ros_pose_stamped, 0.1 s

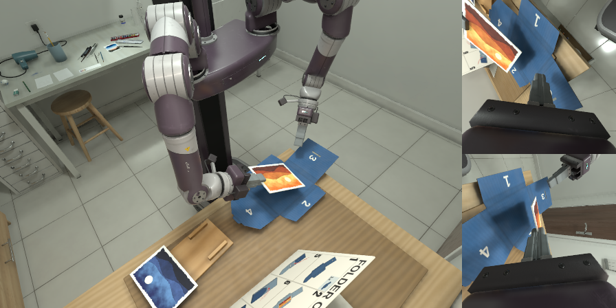R 395 -249 919, 28 84 -47, 14 45 88, 1. L 380 -7 872, 24 -62 -75, -26 70 -67, 0. Base. Camera 687 -623 1558, -50 46 -74, 73 68 -7
right_pose: {position: {x: 0.3950, y: -0.2493, z: 0.9190}, orientation: {x: 0.133, y: 0.846, z: 0.509, w: 0.084}}
right_gripper: {position: 0.0009}
left_pose: {position: {x: 0.3795, y: -0.0074, z: 0.8717}, orientation: {x: -0.170, y: 0.919, z: -0.351, w: 0.067}}
left_gripper: {position: 0.0000}
base: {forward: 0.0000, left: 0.0000, turn_left: 0.000}

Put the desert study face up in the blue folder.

right_pose: {position: {x: 0.4049, y: -0.2260, z: 0.9119}, orientation: {x: 0.067, y: 0.858, z: 0.507, w: 0.042}}
right_gripper: {position: 0.0000}
left_pose: {position: {x: 0.3793, y: -0.0073, z: 0.8717}, orientation: {x: -0.169, y: 0.918, z: -0.351, w: 0.067}}
base: {forward: -0.0002, left: -0.0002, turn_left: 0.000}
